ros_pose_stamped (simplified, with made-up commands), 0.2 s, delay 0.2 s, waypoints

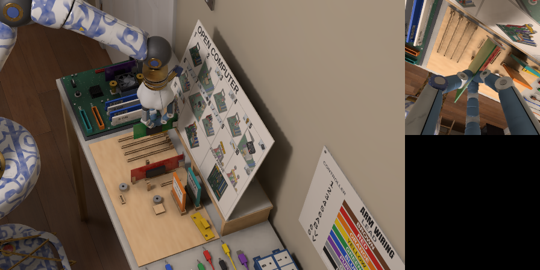R 525 -69 183, 1 1 -100, 0 -100 -1, 0, tips 0 -7 146, 5 4 146, -6 4 145. Base. Camera 121 -1083 1516, 29 55 -78, 91 -40 6
pose: {position: {x: 0.5253, y: -0.0693, z: 0.1834}, orientation: {x: -1.000, y: 0.001, z: -0.004, w: 0.007}}
gripper: {position: 0.0000}
thumb: {thumb_x: 0.0000, thumb_y: -0.0075, thumb_z: 0.1464}
index: {index_x: 0.0045, index_y: 0.0042, index_z: 0.1458}
middle: {middle_x: -0.0056, middle_y: 0.0041, middle_z: 0.1454}
base: {forward: 0.0000, left: 0.0000, turn_left: 0.000}

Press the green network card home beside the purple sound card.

pose: {position: {x: 0.5289, y: 0.0383, z: 0.1834}, orientation: {x: -1.000, y: -0.001, z: 0.000, w: 0.002}}
gripper: {position: 0.0324}
thumb: {thumb_x: 0.0000, thumb_y: 0.0184, thumb_z: 0.1292}
index: {index_x: -0.0231, index_y: -0.0137, index_z: 0.1193}
middle: {middle_x: 0.0230, middle_y: -0.0135, middle_z: 0.1188}
base: {forward: 0.0000, left: -0.0001, turn_left: 0.000}
